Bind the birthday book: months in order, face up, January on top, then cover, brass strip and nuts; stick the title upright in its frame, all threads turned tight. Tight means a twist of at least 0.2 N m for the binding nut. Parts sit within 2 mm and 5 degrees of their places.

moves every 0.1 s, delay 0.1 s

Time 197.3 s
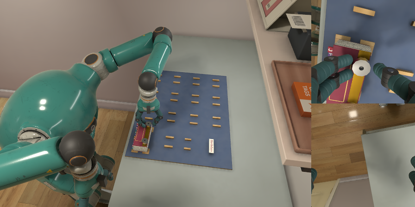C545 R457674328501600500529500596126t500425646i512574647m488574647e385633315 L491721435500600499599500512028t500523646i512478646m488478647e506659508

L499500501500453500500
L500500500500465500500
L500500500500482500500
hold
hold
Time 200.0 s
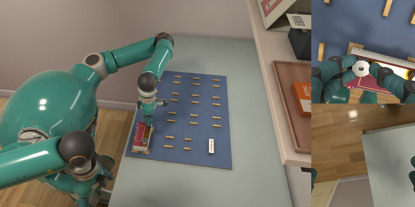C545 R457674328501600500529500596126t500425646i512574647m488574647e385633315 L490721434500600499504499400016t500516645i512483646m488483647e509666507

L499500500500559500500
L499500501500559500500
L500500501500559500500e501506501
L500500501500560500500
L500500501500560500500
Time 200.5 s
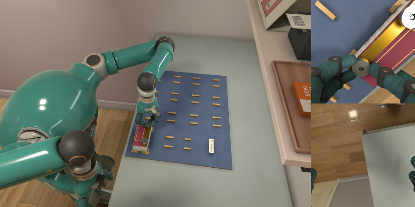C545 R457674328501600500528500596126t500425646i512574647m488574647e385633315 L490721434500600499413500451016t500516645i512483646m488483647e510671506

L500500501500558500500
L500500501500559500500e501507500
L501500501500560500500
L501500501500559500500e501507501
L501500500500559500500
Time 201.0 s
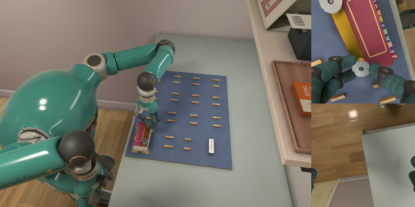C545 R457674328501600500529500596126t500425646i512574647m488574647e385633315 L490721435500600499424501566016t500516645i512483646m488483647e510675506

L501500500500557500500e501507499
L501500500500547500500
L501500500500534500500
L500500500500518500500
hold
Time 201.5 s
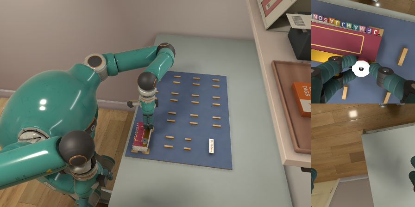C545 R457674328501600500528500596126t500425646i512574647m488574647e385633315 L490721435500600499506501600016t500516645i512483646m488483647e511679506

hold
L500499500501500500500t500488495i500509497m500510497
L500499500501499500500t500496499i500503499m500504499
L500499500500488500500t500501500i500499500m500499500
L500499500500475500500t500502500i500498500m500498500
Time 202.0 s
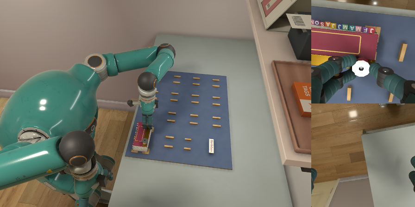C545 R457674328501600500528500596126t500425646i512574647m488574647e385633315 L490721435500600500511500599017t500517646i512483646m488483647e511679505

L499500500500459500500t500503500i500497500m500497500e499492503
L499500499500447500500t500504500i500496500m500496500
L499500499500442500500
L499500499499440500500t500503500i500498500e498491501
L499500499500440500500i500500501m500500499
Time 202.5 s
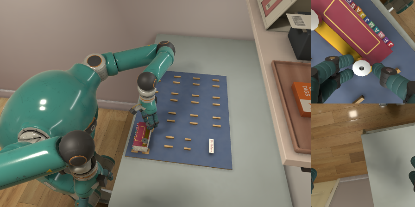C545 R457674328501600500528500596126t500425646i512574647m488574647e385633315 L490721435500600500437500578026t500521646i512478646m488478647e511676506

L500500499500441500500i500501500
L500500499500441500500i500501500e499491500
L500499499500440500500
L500499499500440500500
L501501499500440500500i500499500
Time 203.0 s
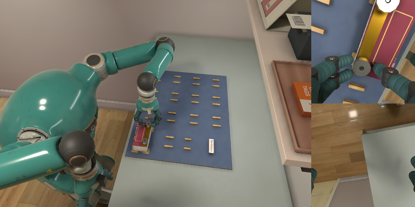C545 R457674328501600500529500596126t500425646i512574647m488574647e385633315 L490721434500600499403500478028t500523646i512478647m488478646e510671506

L501500499500440499500e498489502
L501500500500441499500
L501500500500441500500
L501500500499440500500
L501499500500441500500e498492502
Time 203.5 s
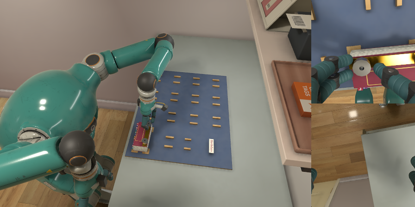C545 R457674328501600500528500596126t500425646i512574647m488574647e385633315 L490721434500600500478500402028t500523646i512478647m488478646e509667506

L501500501500440500500
L501500500500440500500e497489503
L501500501500441500500
L501500501500441500500
L500500501500440500500
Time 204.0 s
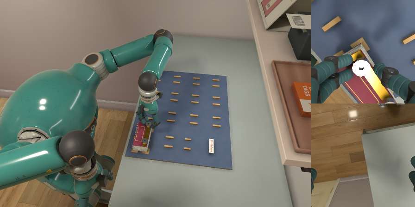C545 R457674328501600500529500596126t500425646i512574647m488574647e385633315 L491721434500600500571500430028t500523646i512478647m488478646e507662508

L500500501500440500500
L500500501500441500500e496489501
L499500501500441500500
L499499501500443500500
L499500501500452500500
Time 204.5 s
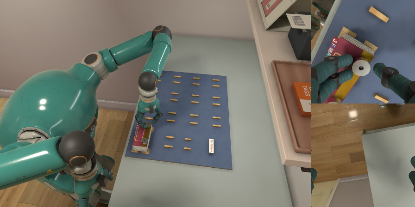C545 R457674328501600500528500596126t500425646i512574647m488574647e385633315 L491721435500600500590500543028t500523646i512478647m488478646e506658508

L500500501500466500500
L500500500500482500500
L500500500500494500500
hold
hold
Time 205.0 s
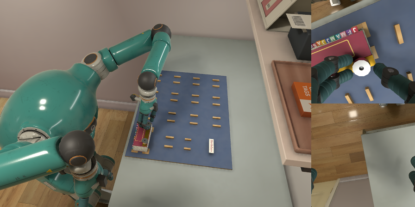C545 R457674328501600500528500596126t500425646i512574647m488574647e385633315 L490721435500600500555500583028t500523646i512478647m488478646e505656509

L500501500500497500500t500494500i500505500m500504501
L500501500500495500500
L500501500t500494500i500505500m500505500
L500500500500501500500t500494500i500505500m500506500
L500500500500512500500t500498499i500501499m500502499
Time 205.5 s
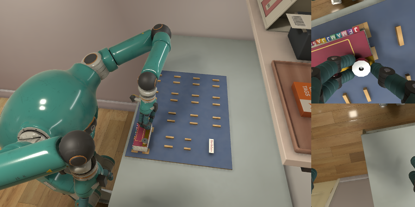C545 R457674328501600500528500596126t500425646i512574647m488574647e385633315 L490721435500600500552500586020t500518646i512481647m488481647e505656509

L501500500500525500500t500492497i500505498m500506498
L501501499500541500500t500486494i500510496m500510496e501502500
L501501499500553500500t500483492i500513495m500513495
L500500499500557500500m500513495
L500500499500559500500i500513496m500513495
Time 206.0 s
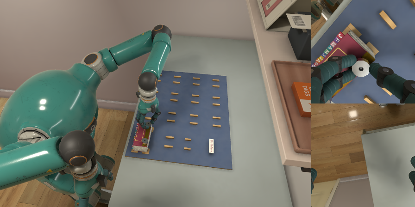C545 R457674328501600500528500596126t500425646i512574647m488574647e385633315 L491721435500600499590500544016t500516645i512483646m488483647e506658508

L500500498500560500500e503507498
L500500498500559500500
L500500499500560500500
L499500499500559500500e502506497
L499500499500559500500
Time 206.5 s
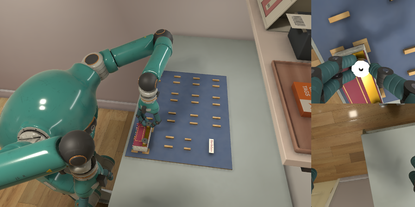C545 R457674328501600500529500596126t500425646i512574647m488574647e385633315 L491721434500600499579500439016t500516645i512483646m488483647e508663508

L499500499500560500500
L499500500500559500500
L499500500500558500500e501504499
L499500501500559500500
L499500501500560500500
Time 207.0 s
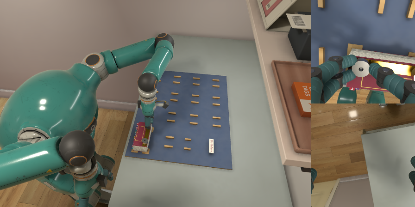C545 R457674328501600500529500596126t500425646i512574647m488574647e385633315 L490722434500600500481500402016t500516645i512483646m488483647e509667506

L499500501499560500500
L499500501499559500500e501508500
L500500501500559500500
L500500501500559500500e501504499
L500500501500560500500
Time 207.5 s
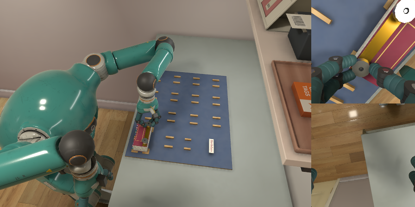C545 R457673328501600500528500596126t500425646i512574647m488574647e385633315 L490722434500600499404500473016t500516645i512483646m488483646e510671506

L500500501500559500500
L501500501500559500500
L501500501500559500500e501507500
L501500500500559500500
L501500500500557500500
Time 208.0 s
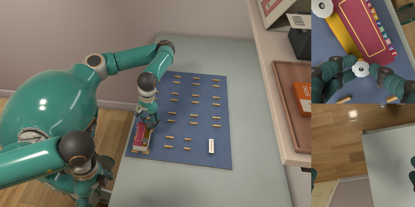C545 R457674328501600500529500596126t500425646i512574647m488574647e385633315 L490722435500600499425501566016t500516645i512483646m488483646e510675506

L501500500500546500500e500503499
L501500500500535500500
L500500500500519500500
L500500500
hold
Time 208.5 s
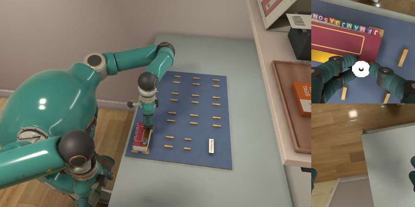C545 R457674328501600500529500596126t500425646i512574647m488574647e385633315 L490722435500600499501501600016t500516645i512483646m488483646e510678506

hold
Lt500492497i500506498m500506498
L500499500501499500500t500500499i500501500m500501500
L500499500501489500500t500501500i500499500m500499500
L500499500500475500500t500502500i500497500m500497500
L499499500500459500500t500503500i500496500m500496500
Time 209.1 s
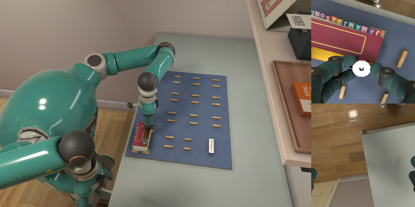C545 R457674328501600500529500596126t500425646i512574647m488574647e385633315 L490721435500600499490501599020t500518645i512482647m488482647e511677506

L499500500500447500500t500503500i500496500
L499500499500442500500e499491502
L499500499500442500500t500502500i500499500
L500499499500441499500
L500499499500441500500e499490500
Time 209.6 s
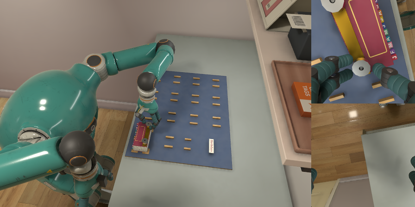C545 R457674328501600500528500596126t500425646i512574647m488574647e385633315 L490721435500600499411500545027t500522646i512478647m488478647e510674506

L500500499500440500500t500501500
L500500499500441500500
L500501499500441500500
L501500499500441500500e498490501
L501499499500440500500
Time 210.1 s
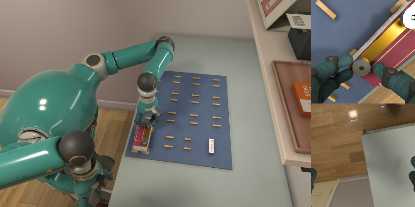C545 R457674328501600500528500596126t500425646i512574647m488574647e385633315 L490721434500600500420500441028t500523646i512478647m488478647e510670506

L501500499500441500500
L501501500500441500500
L501500500500441499500e498491503
L501500500500441499500
L501499500500441500500
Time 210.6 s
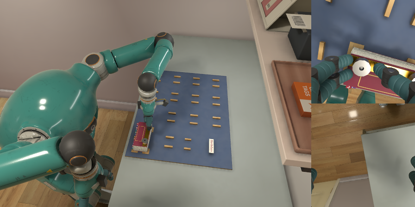C545 R457674328501600500529500596126t500425646i512574647m488574647e385633315 L490721434500600499507500400028t500523646i512478647m488478647e509666507

L501500501500441500500e497491501
L501500501500441500500
L500500501500441500500
L500500501500441500500
L500500501500441500500e497491502
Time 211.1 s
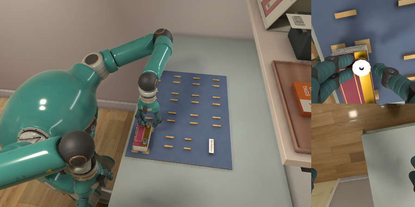C545 R457674328501600500528500596126t500425646i512574647m488574647e385633315 L491721434500600500592500461028t500523646i512478647m488478647e507661508

L500499501500443500500
L500499501500453500500
L500500501500466500500
L500500500500482500500
L500500500500494500500
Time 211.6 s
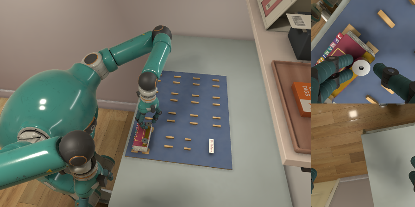C545 R457674328501600500529500596126t500425646i512574647m488574647e385633315 L491721435500600500585500553028t500523646i512478647m488478647e506658508

hold
hold
L500501500t500495500i500506500m500506500
L500502500
Lt500495500i500506500m500506500
L500501500500501500500t500495500i500501500m500501500
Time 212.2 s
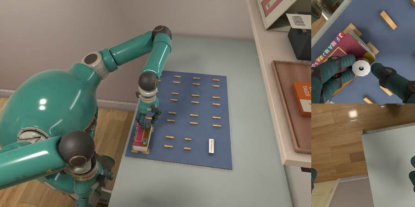C545 R457674328501600500529500596126t500425646i512574647m488574647e385633315 L491721435500600500584501554020t500519646i512482647m488482647e506658508

L500500500500511500500t500499499i500502499m500502499
L500500500500524500500t500493498i500506498m500507498e500500500
L500501499500540500500t500488495i500512496m500511496
L501500499500551500500t500484493i500514495m500514495
L501500499500555500500
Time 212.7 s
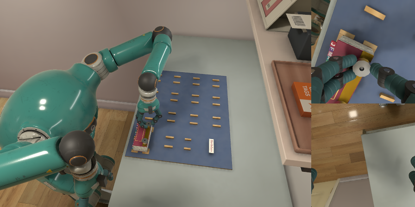C545 R457674328501600500528500596126t500425646i512574647m488574647e385633315 L490722435500600500599500512017t500517645i512484647m488484647e506659508

L500500499500556500500t500484493i500513495e502505499
L500500499500557500500
L500500499500557500500
L499500499500556500500
L499500499500557500500e502505499
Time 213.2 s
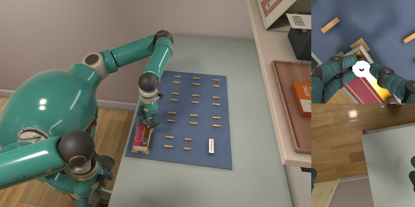C545 R457674328501600500528500596126t500425646i512574647m488574647e385633315 L490722434500600500560500420016t500517645i512484647m488484647e508663507

L499500499500557500500
L499500499500558500500
L499500500499557500500e501507500
L499500500499557500500
L499500500500557500500
